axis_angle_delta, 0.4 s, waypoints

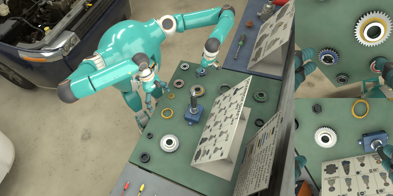R 426 -79 1073, 15 8 -99, -37 93 2, 113, tips 0 -65 147, 12 65 148, -12 65 148. L 350 275 931, -22 4 -98, 0 -100 -4, 88, tips 0 56 146, 12 -49 147, -12 -49 147. Base. Camera 983 -316 1907, -57 19 -80, 54 82 -19

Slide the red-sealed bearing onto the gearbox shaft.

right position: 3.2 -2.2 -7.2; rotation: 0.24 -0.34 0.91 16.9; gripper: 11.7; thumb: 0.0 -0.2 -0.1; index: 0.0 0.2 -0.1; middle: 0.0 0.2 -0.1
left position: -5.3 -7.2 -3.8; rotation: 0.12 0.99 0.05 10.0; gripper: 7.9; thumb: 0.0 -0.4 -0.1; index: 0.0 0.3 0.0; middle: 0.0 0.3 0.0
base: 0.0 0.0 0.0
